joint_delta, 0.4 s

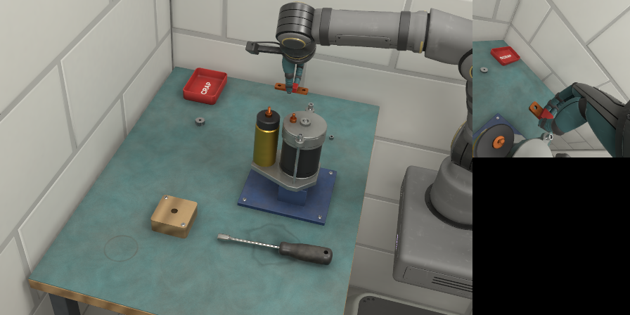R joints 117 -19 118 88 -21 85 95, 454 -18 237, 0 0 -100, -1 -100 0, 14, tips 13 24 104, 17 50 106, 4 51 105. Torso joints 466. Base. Camera 320 977 901, 18 -73 -66, -96 -27 4

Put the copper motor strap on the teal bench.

R583505491659474302487486t501513496i500489496m500496499 B500500500
